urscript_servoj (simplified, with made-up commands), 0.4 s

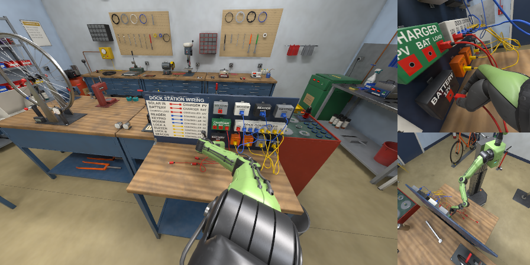R joints 1 56 68 -83 162, 334 -750 96, 35 -67 -66, -89 -45 -2, 1, tips 19 36 124, 16 59 125, 6 45 63, -10 43 56. Torso joints 810. Base. Head -60 36. Camera 94 -76 702, 41 -70 -58, -86 -50 0
servoj([0.0171, 0.9842, 1.1827, -1.4527, 2.8294])
rq_move(252)
set_thumb([0.019, 0.036, 0.124])
set_index([0.016, 0.059, 0.125])
set_middle([0.006, 0.045, 0.063])
set_ring([-0.010, 0.043, 0.056])
set_torso([0.810])
set_base([0.000, 0.000, 0.0000])
set_head([-1.0440, 0.6199])

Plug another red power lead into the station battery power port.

servoj([0.0617, 0.9745, 1.1404, -1.4569, 2.8110])
rq_move(255)
set_thumb([0.019, 0.049, 0.120])
set_index([0.018, 0.045, 0.120])
set_ring([-0.010, 0.042, 0.056])
set_base([0.000, 0.000, 0.0001])
